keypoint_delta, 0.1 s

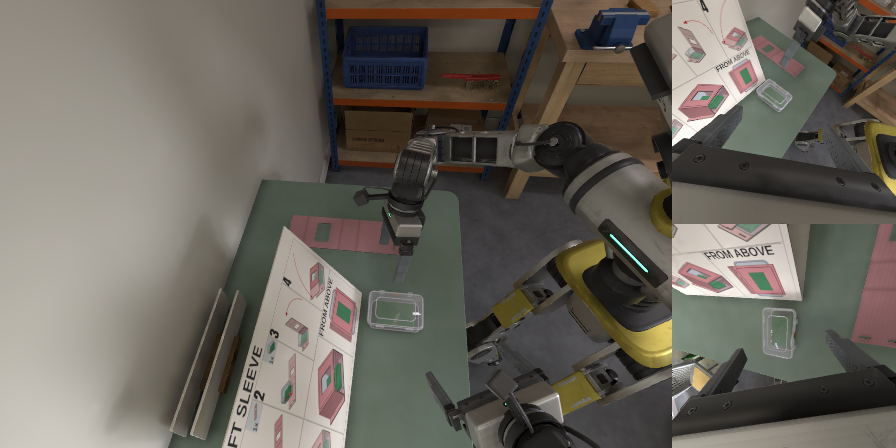R 72 694 424, -17 93 -32, -15 30 94, 110. L 161 594 166, -22 62 75, 94 -7 33, 110. Base. Camera 1658, -5 80 60, 100 7 0

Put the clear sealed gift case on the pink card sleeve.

R508517468494514514514499520 L500500500 B500500500
